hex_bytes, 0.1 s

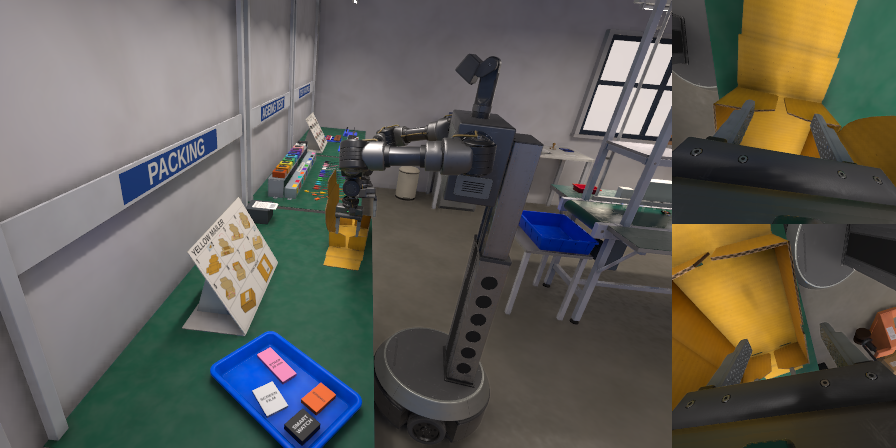R 176 659 1552, 7 93 -36, 97 -14 -19, 90. L 101 688 1413, -1 100 1, -98 -1 19, 74. Base. Camera 774, 3 42 91, 100 -8 0

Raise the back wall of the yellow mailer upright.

9297DF7927D98686958B08008008008008008004FE800800800
